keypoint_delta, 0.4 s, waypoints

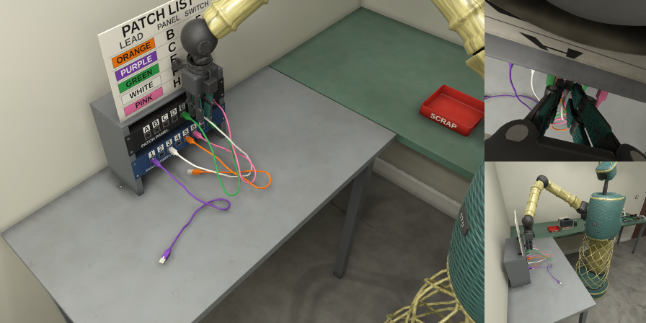R -125 827 997, -7 100 6, 69 0 72, 16. Base. Camera 1029, -1 72 70, 100 2 0

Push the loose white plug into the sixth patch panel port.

R502500499492499498501499507 B500500500
